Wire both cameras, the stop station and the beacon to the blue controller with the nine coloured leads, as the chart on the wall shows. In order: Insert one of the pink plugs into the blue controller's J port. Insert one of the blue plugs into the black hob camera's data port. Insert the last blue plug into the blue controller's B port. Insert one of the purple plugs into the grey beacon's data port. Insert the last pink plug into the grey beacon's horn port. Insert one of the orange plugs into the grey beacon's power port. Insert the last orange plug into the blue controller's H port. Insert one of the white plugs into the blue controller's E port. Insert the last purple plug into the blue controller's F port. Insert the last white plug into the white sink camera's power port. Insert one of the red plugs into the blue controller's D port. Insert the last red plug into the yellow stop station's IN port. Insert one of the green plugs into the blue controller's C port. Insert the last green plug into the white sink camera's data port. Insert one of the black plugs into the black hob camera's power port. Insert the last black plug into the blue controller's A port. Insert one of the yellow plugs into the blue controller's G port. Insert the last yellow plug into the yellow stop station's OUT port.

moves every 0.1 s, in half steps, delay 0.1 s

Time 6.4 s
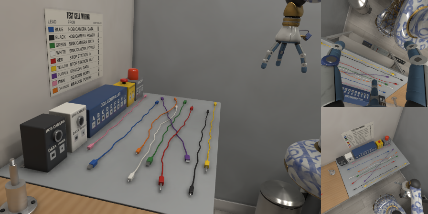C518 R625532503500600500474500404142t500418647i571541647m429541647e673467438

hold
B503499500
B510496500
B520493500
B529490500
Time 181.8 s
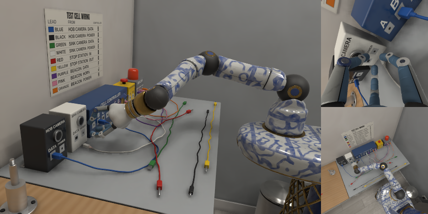C518 R451589456418553519552584488028t500478647i519511647m481511646e551535506

R503500521e505500520 B499510500
R505498523e505502523 B499512500
R504500526 B499514500
R506500530 B499515500
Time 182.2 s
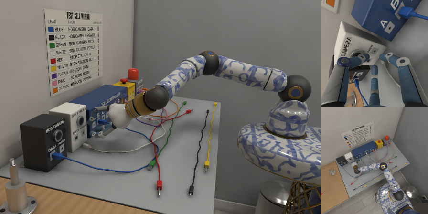C518 R451589456418554519552584488028t500478647i519511647m481511646e552534506

R506500530 B499515500
R504500529 B499515500
R504500529 B499515500
R506498527 B499514500
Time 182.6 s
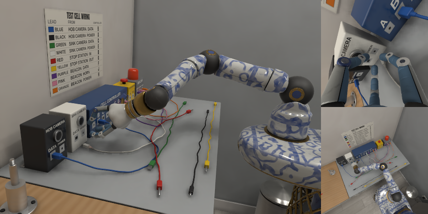C518 R451589455418553518552585488028t500478647i519511647m481511646e552533505

R504498526 B499513500
R503498521 B499511500
R502500517 B500509500
R504500513 B500507500
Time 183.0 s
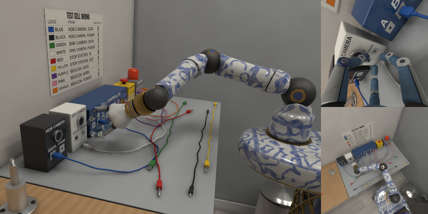C518 R451589455418553519552585488028t500478647i519511647m481511646e553532504

R502500509 B500505500
hold
hold
hold
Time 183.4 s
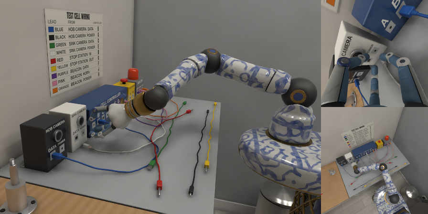C518 R451589455418554519552584488028t500478647i519511647m481511646e553532503

hold
R499504499500506497500t500498500i502501500m498501500
R497510497499514496500t500494500i505503500m495503500
R497514494499520493500
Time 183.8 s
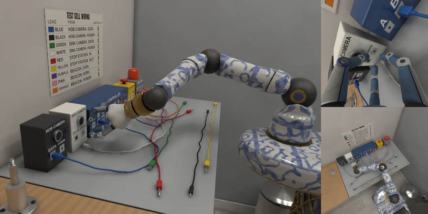C518 R451590455420555522553584485032t500476647i521512647m480512646e552533501

R497516494498524491500m496502500
R497518494496526490500
R497518494496524490500
R497514494499520493500
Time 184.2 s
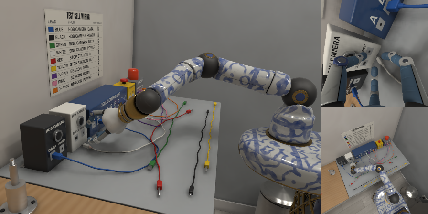C518 R450594455429561534555579473040t500472647i524514647m476514646e548536491

R499508496499514496500
R500504497
hold
hold
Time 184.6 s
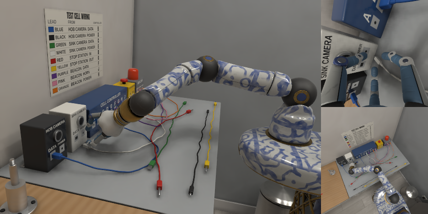C518 R450596454432563538555578469040t500472647i524514647m476514646e547537488

R487512495t500505500i495497500m504498500
R475524490500498500500
R478528490500496500500t500505500m504498500
R492526497t500505500i496498500m504497500
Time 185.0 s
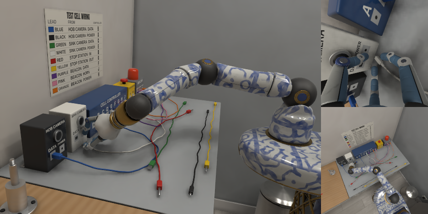C518 R447600453432563538555578470031t500477647i520512647m479512646e546541484

R499522499t500504499i495497498m504497499
R500518500t500512495i485491492m514492493
R500512500t500502499i497498499m502499499
Rt500498501i503503502m499503502
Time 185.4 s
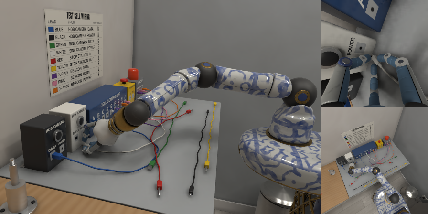C518 R446604452432563537555578470012t500485644i512505643m487506643e546543484

Ri507506504m495506504
Rt500499501i505505503m494506503
Rt500504498i496500499m503500499
Rt500512494i487494493m512495494
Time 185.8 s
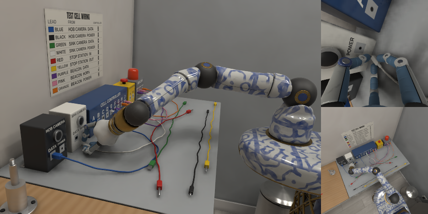C518 R446603452432563537555578470017t500482646i514506645m485507644e546543484

R499506501t500518490i478489486m521490487
Rt500516492i479490486m520490487
Rt500508496i482493489m518493489
Rt500500501i488497495m511498495
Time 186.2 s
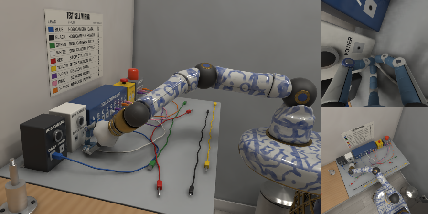C518 R446604452432563537555578470004t500494640i511502643m488503642e546543484

Rt500498502i490498496m510499496
Rt500501500i486496493m513497494
R499502501t500508495i478492485m521492486
Rt500508495
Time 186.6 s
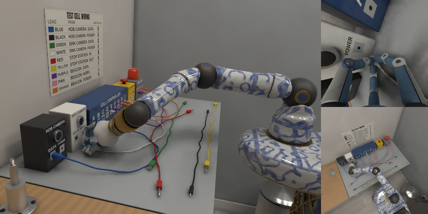C518 R447604452432563537555578470005t500493641i511503643m488503643e546543484

R499504501t500506496i479493486m520493487
Rt500506497i480493487m520494488
hold
Rt500510494i475491482m525491483
R499506501t500514491i471488477m529488478
Rt500515490i470488475m530488476
hold
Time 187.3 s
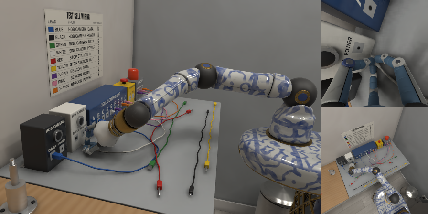C518 R447604452431562537555578470003t500493640i510502643m489502642e546543484

R499504501
R501500501
R503494500
R503490500
R504488499t500513491i469489475m530489476
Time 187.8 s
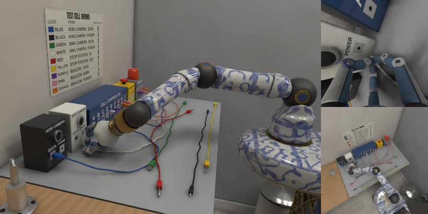C518 R447603452432563537555578470003t500495640i510502643m489502642e546542484

R506484497
R509476498
R511466498m531489476
R511460498
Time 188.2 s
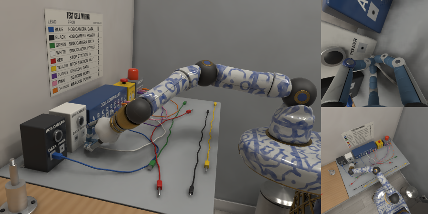C518 R448599452432563537555578470003t500495640i510502643m489502642e546539485

R511462498
R511468498i469490475
R507482499m531490476e501496504
hold
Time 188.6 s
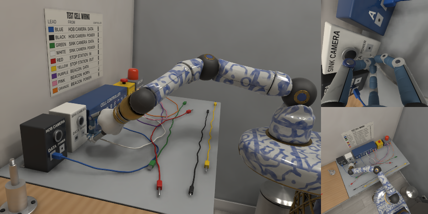C518 R451592451432563537555578470003t500495640i510502643m489502643e547535486

Rt500512492
hold
Ri468490474m531490475
R501502504501494501500
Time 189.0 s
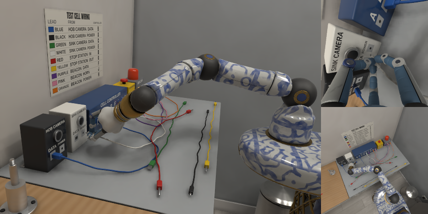C518 R451592452432563537555578470002t500495640i510502643m489503643e547536487

R501504510501486501500
R503506519503480503500m532490475
R503508521503476506500
R502508520503476506500
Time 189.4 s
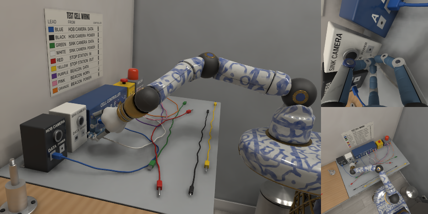C518 R451593454426560529556580479002t500495640i510502643m489503643e550534495

R501508518501478504500t500511493
R495506513500486503500
R488502508500492503500i467490473
R490500504m532490474
